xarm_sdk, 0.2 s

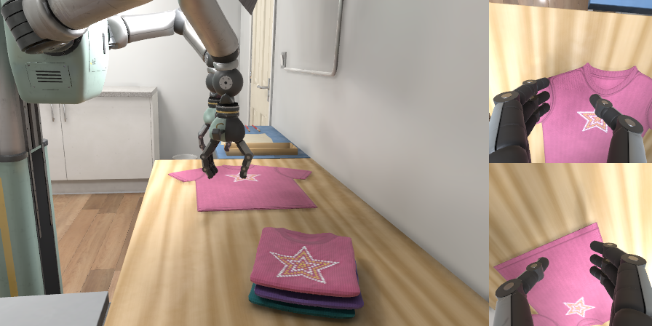R 485 -174 107, 0 0 -100, -95 32 0, 65, tips 0 -44 145, 23 39 147, 0 39 147, -23 39 147. L 476 211 83, 0 0 -100, 100 1 0, 63, tips 0 40 145, 23 -41 147, 0 -41 147, -23 -41 147. Base. Camera 402 -1136 398, 13 96 -27, 99 -13 3
right.set_servo_cartesian([484.9, -173.6, 106.6, -179.8, 0.0, -108.4])
right.set_gripper_position(440)
right.move_thumb(0.0, -44.2, 145.1)
right.move_index(23.0, 38.8, 146.6)
right.move_middle(0.0, 38.8, 146.6)
right.move_ring(-23.0, 38.8, 146.6)
left.set_servo_cartesian([476.4, 210.5, 82.7, -179.7, -0.2, 90.6])
left.set_gripper_position(426)
left.move_thumb(0.0, 40.2, 145.2)
left.move_index(23.0, -40.8, 146.7)
left.move_middle(0.0, -40.8, 146.7)
left.move_ring(-23.0, -40.8, 146.7)
base.move(0.0, 0.0, 0.0)

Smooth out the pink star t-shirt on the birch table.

right.set_servo_cartesian([483.4, -172.5, 90.7, -179.5, 0.3, -101.4])
right.set_gripper_position(371)
right.move_thumb(0.0, -39.2, 145.1)
right.move_index(23.0, 33.8, 146.6)
right.move_middle(0.0, 33.8, 146.6)
right.move_ring(-23.0, 33.8, 146.6)
left.set_servo_cartesian([477.0, 209.3, 75.8, -179.8, -0.2, 90.6])
left.set_gripper_position(367)
left.move_thumb(0.0, 35.1, 145.2)
left.move_index(23.0, -35.8, 146.7)
left.move_middle(0.0, -35.8, 146.7)
left.move_ring(-23.0, -35.8, 146.7)
base.move(0.1, 0.1, 0.0)
